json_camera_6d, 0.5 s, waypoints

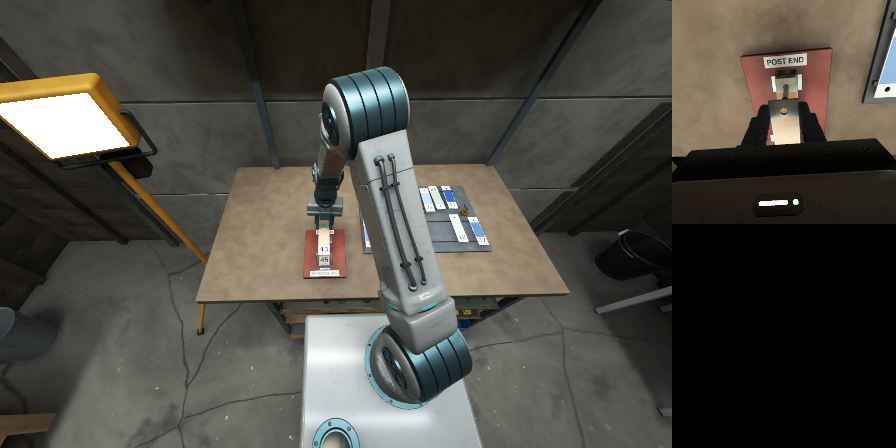R -41 5 840, -7 64 76, 100 3 7, 35. Base. Camera 795, 0 -59 -81
{"arm": {"position": [-0.041, 0.005, 0.840], "rotation": [-0.020, -0.765, 0.644, 0.997, 0.030, 0.066], "gripper": 0.035}, "base": [0.000, 0.000, 0.000]}

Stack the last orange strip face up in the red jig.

{"arm": {"position": [-0.041, 0.016, 0.860], "rotation": [-0.020, -0.766, 0.642, 0.997, 0.030, 0.067], "gripper": 0.029}, "base": [0.000, 0.000, 0.000]}
